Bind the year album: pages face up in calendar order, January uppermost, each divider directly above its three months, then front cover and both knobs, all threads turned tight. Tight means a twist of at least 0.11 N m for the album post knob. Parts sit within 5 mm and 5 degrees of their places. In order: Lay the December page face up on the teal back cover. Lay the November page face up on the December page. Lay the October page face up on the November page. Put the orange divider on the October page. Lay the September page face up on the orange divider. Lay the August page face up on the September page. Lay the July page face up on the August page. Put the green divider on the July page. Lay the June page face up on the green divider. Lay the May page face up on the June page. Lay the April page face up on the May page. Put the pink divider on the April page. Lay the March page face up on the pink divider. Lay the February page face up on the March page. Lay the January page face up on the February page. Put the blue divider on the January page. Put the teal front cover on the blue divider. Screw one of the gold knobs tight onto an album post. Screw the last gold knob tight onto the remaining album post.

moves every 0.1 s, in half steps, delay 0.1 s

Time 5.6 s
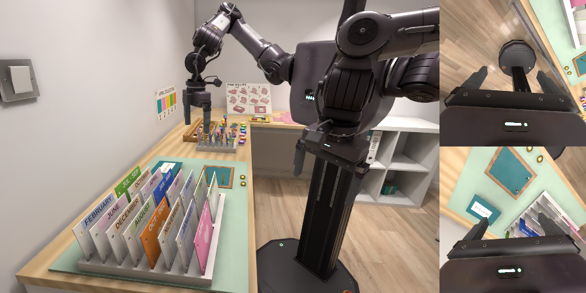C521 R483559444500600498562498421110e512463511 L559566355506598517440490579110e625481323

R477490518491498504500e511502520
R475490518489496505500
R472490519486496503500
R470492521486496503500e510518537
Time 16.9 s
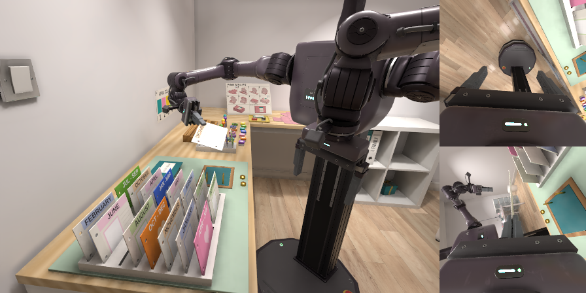C521 R492564461557531424485595527001e519512541 L559565355506598517440490579110e625481323

R533590554503502479500
R517598529
R509598510501500496500
R505578503
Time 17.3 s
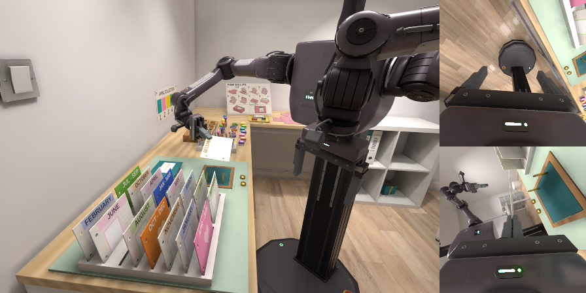C521 R496585469560525424495596528001e513511537 L559566355506598517440490579110e625481323

R504552501
R504528501500500502500
R502512501
hold
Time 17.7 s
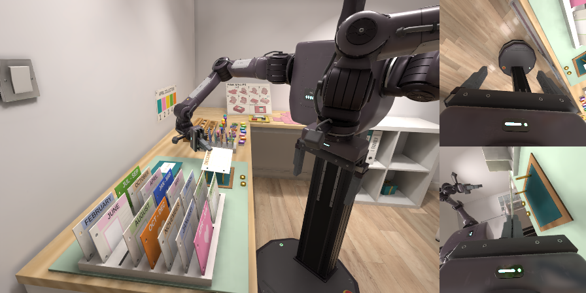C521 R496593469560525424495596528001e511512534 L559566355506598517440490579110e625481323

hold
hold
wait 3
R504496499
hold
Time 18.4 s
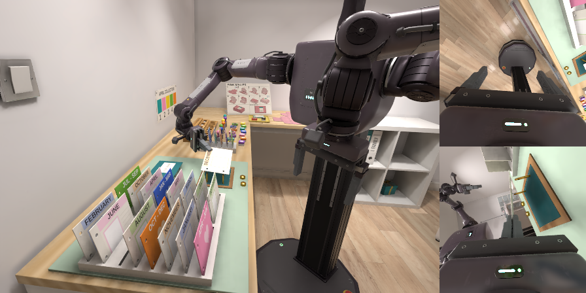C521 R496593469560525424495596528001e511512535 L559566355506598517440490579110e625481323

R502498500
hold
hold
R502502500
R502508500
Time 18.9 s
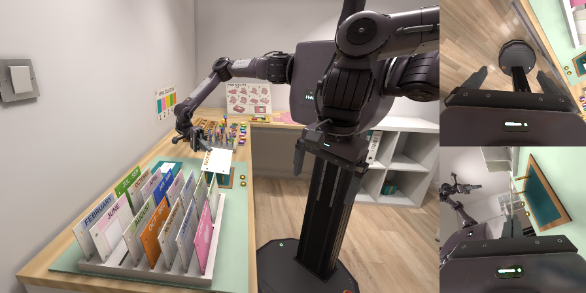C521 R496593469560525424495596528001e511512534 L559566355506598517440490579110e625481323

R502514500
R504520499
R504522499
R502522501
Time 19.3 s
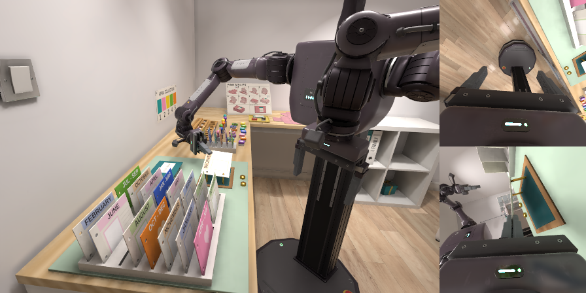C521 R496598469560525424495596528001e510514533 L559566355506598517440490579110e625481323

R502522501
R502522500
R502522500
R502520500500502500540
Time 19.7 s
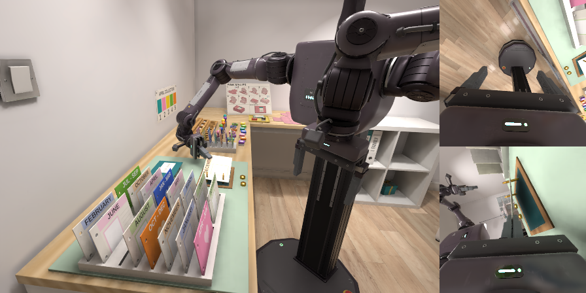C521 R496603469560525424495596528001e508516531 L559566355506598517440490579110e625481323

R504512501500502500540
R504502501500500502540
R502498500500500502540
R502498500500500500540
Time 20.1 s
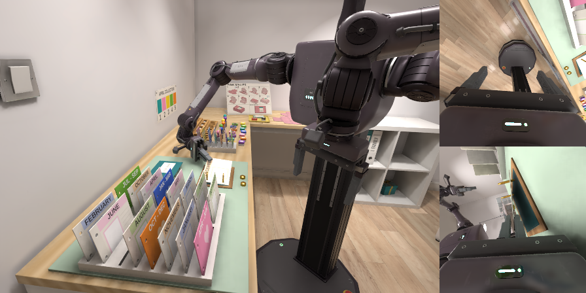C521 R496605469559526424495596528022e508517531 L559566355506598517440490579110e625481323

R502498500500500500534
hold
hold
R502498501
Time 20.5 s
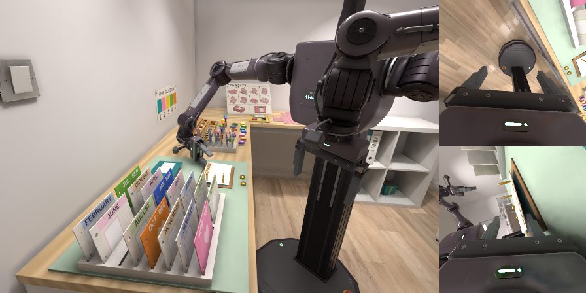C521 R496605469559525424495596528056e508517531 L559566355506598517440490579110e625481323

R498498509
R492496518
R484498530
R481498535
